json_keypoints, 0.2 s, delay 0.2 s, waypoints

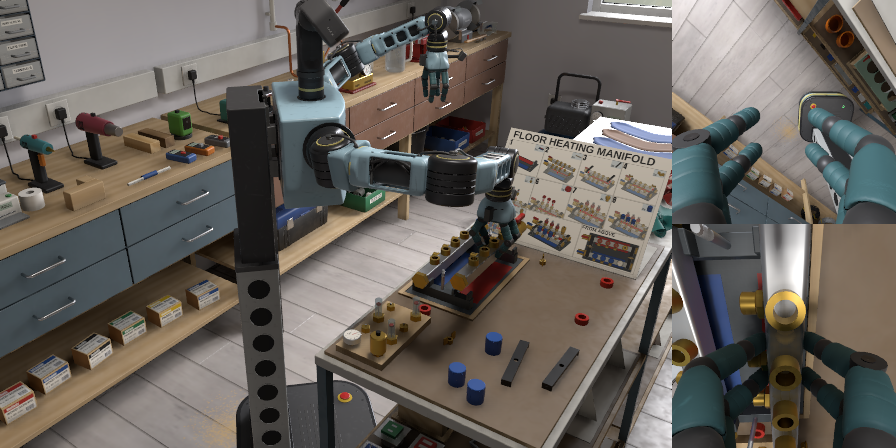R 459 -206 96, 0 -1 -100, 69 -72 1, 23, tips 19 -19 130, 19 21 131, -19 20 131, -19 -19 130. L 464 360 309, 0 0 -100, 0 -100 0, 40, tips 19 28 131, 19 -28 131, -19 -28 131, -19 28 131. Base. Camera -103 -1535 889, 12 88 -46, 99 -15 -2
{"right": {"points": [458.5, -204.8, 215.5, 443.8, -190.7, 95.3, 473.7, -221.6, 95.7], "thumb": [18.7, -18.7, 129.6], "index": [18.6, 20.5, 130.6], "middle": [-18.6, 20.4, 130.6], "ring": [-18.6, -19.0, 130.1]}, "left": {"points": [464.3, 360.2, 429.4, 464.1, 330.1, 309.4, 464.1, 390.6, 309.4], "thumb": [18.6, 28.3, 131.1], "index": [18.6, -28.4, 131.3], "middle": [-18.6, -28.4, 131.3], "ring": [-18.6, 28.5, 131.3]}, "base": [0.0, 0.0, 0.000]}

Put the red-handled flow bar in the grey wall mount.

{"right": {"points": [457.2, -202.3, 214.3, 447.5, -193.6, 94.1, 467.5, -213.6, 94.4], "thumb": [18.6, 6.7, 116.8], "index": [18.6, -18.4, 107.2], "middle": [-18.6, -18.5, 107.2], "ring": [-18.6, 18.5, 106.9]}, "left": {"points": [464.1, 360.7, 430.1, 463.7, 329.7, 310.4, 463.7, 389.4, 309.8], "thumb": [18.6, 27.6, 131.6], "index": [18.6, -28.3, 130.5], "middle": [-18.6, -28.3, 130.5], "ring": [-18.6, 28.3, 130.5]}, "base": [0.5, 0.7, 0.001]}
